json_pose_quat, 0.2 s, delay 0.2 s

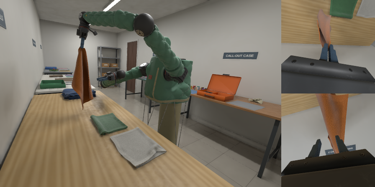R 655 -114 1094, 98 1 -20, -1 100 0, 47. L 788 -75 1344, 18 14 -97, 9 98 16, 5. Base. Camera 983 1009 1264, -55 -80 -24, -83 55 6
{"right": {"position": [0.655, -0.114, 1.094], "rotation": [0.631, -0.006, 0.775, 0.005], "gripper": 0.047}, "left": {"position": [0.788, -0.075, 1.344], "rotation": [0.088, 0.053, 0.992, 0.075], "gripper": 0.005}, "base": [0.000, 0.000, 0.000]}

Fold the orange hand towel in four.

{"right": {"position": [0.649, -0.114, 1.085], "rotation": [0.613, 0.000, 0.790, -0.001], "gripper": 0.050}, "left": {"position": [0.787, -0.075, 1.348], "rotation": [0.094, -0.060, 0.993, 0.043], "gripper": 0.000}}
